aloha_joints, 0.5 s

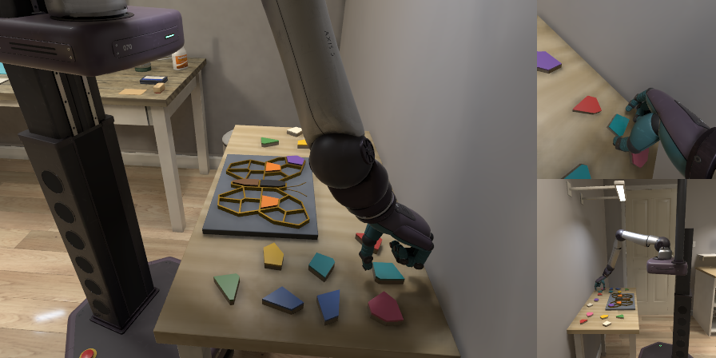R joints 8 77 -12 73 -83 -32 57, 654 -70 34, 0 0 -100, 88 47 0, 37, tips 15 11 124, 15 83 126, 7 43 74, -10 40 66, -21 39 60. Torso joints 846. Base. Camera 614 -515 444, -31 78 -54, 93 38 2
[0.131, 1.346, -0.213, 1.279, -1.455, -0.563, 0.997, 0.38, 0.015, 0.011, 0.124, 0.015, 0.083, 0.126, 0.007, 0.043, 0.074, -0.010, 0.040, 0.066, -0.021, 0.039, 0.060, 0.846, 0.000, 0.000, 0.000]

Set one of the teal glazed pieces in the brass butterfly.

[0.135, 1.385, -0.206, 1.250, -1.440, -0.557, 0.980, 0.27, 0.015, 0.018, 0.124, 0.015, 0.073, 0.126, 0.007, 0.043, 0.074, -0.010, 0.040, 0.066, -0.021, 0.039, 0.059, 0.846, 0.000, 0.000, 0.000]
